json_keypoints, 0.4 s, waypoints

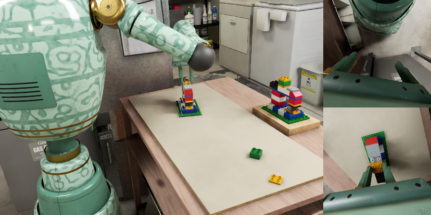R 319 -459 889, -1 -1 -100, -12 99 -1, 31. L 244 32 713, 0 0 -100, 0 100 0, 110. Base. Camera -903 -473 1321, 91 10 -41, 7 -99 -8
{"right": {"points": [320.4, -457.5, 1008.5, 322.3, -483.9, 888.7, 316.1, -433.6, 888.3]}, "left": {"points": [244.3, 32.2, 833.4, 244.3, 97.4, 713.4, 244.3, -32.6, 713.3]}, "base": [0.0, 0.0, 0.000]}

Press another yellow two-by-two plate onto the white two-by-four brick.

{"right": {"points": [320.0, -457.4, 1007.6, 321.6, -478.6, 887.6, 315.6, -436.5, 887.6]}, "left": {"points": [244.5, 32.1, 833.2, 244.5, 97.3, 713.4, 244.5, -32.7, 713.1]}}
